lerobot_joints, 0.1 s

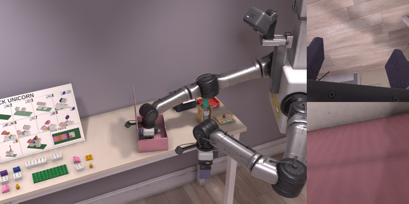R joints 77 -10 -87 23 78 -76 24, 692 17 20, 8 2 -100, 17 -99 0, 56. L joints 90 76 -81 116 94 -98 40, 429 406 215, 0 0 -100, 0 -100 0, 94. Torso joints 315. Base. Camera 506 1574 1281, 8 -83 -55, -100 -7 -4
{"right_j1.pos": 77.0, "right_j2.pos": -10.4, "right_j3.pos": -86.9, "right_j4.pos": 22.6, "right_j5.pos": 78.0, "right_j6.pos": -75.7, "right_j7.pos": 24.0, "right_grip.pos": 60, "left_j1.pos": 90.3, "left_j2.pos": 75.7, "left_j3.pos": -81.1, "left_j4.pos": 115.5, "left_j5.pos": 94.1, "left_j6.pos": -98.3, "left_j7.pos": 40.1, "left_grip.pos": 100, "t1.pos": 315.1, "forward.pos": 0.0, "left.pos": 0.0, "turn_left.pos": 0.0}

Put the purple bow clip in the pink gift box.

{"right_j1.pos": 78.4, "right_j2.pos": -5.8, "right_j3.pos": -86.5, "right_j4.pos": 32.3, "right_j5.pos": 77.5, "right_j6.pos": -78.4, "right_j7.pos": 28.9, "right_grip.pos": 60, "left_j1.pos": 90.3, "left_j2.pos": 75.6, "left_j3.pos": -81.1, "left_j4.pos": 115.5, "left_j5.pos": 94.1, "left_j6.pos": -98.3, "left_j7.pos": 40.2, "left_grip.pos": 100, "t1.pos": 315.1, "forward.pos": 0.0, "left.pos": 0.0, "turn_left.pos": 0.0}
